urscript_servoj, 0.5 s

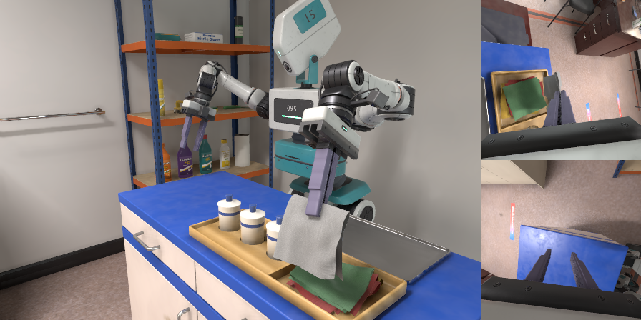R joints 140 49 -126 118 -79 70 -31, 467 -226 136, 35 1 -94, -94 -2 -35, 50. L joints 110 50 -102 45 -94 70 89, 675 571 177, 51 22 -83, 85 1 52, 3. Torso joints 220. Base. Camera 1114 934 404, -59 -77 -24, -79 61 -1
servoj([2.4348, 0.8613, -2.1926, 2.0564, -1.3701, 1.2288, -0.5329]) # right
rq_move(156) # right
servoj([1.9193, 0.8665, -1.7740, 0.7774, -1.6397, 1.2160, 1.5566]) # left
rq_move(249) # left
set_torso([0.220])
set_base([0.000, 0.000, 0.0000])

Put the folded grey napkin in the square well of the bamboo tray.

servoj([1.8353, 0.8078, -1.7474, 0.6687, -1.6203, 1.0923, 1.5296]) # left
rq_move(255) # left
set_base([0.000, 0.000, -0.0001])
